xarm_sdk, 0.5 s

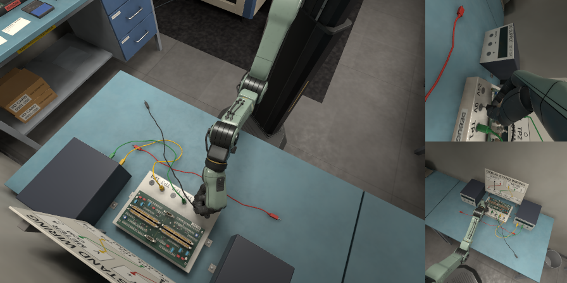R 674 403 92, 64 -8 -77, 12 99 0, 0, tips 24 42 149, 21 68 151, 8 54 76, -13 52 67. Base. Camera 716 510 816, -26 -36 -90, -86 51 4
arm.set_servo_cartesian([673.5, 402.7, 92.3, -179.8, 40.1, 173.1])
arm.set_gripper_position(2)
arm.move_thumb(24.0, 41.5, 148.7)
arm.move_index(21.5, 68.2, 151.1)
arm.move_middle(8.2, 53.7, 76.2)
arm.move_ring(-13.4, 51.7, 67.4)
base.move(0.0, 0.0, 0.0)

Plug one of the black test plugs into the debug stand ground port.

arm.set_servo_cartesian([674.5, 402.1, 92.4, -179.0, 40.3, 173.6])
arm.set_gripper_position(0)
arm.move_thumb(23.0, 47.5, 146.7)
arm.move_index(22.6, 60.4, 148.7)
arm.move_middle(8.2, 53.7, 78.2)
arm.move_ring(-13.4, 50.7, 69.3)
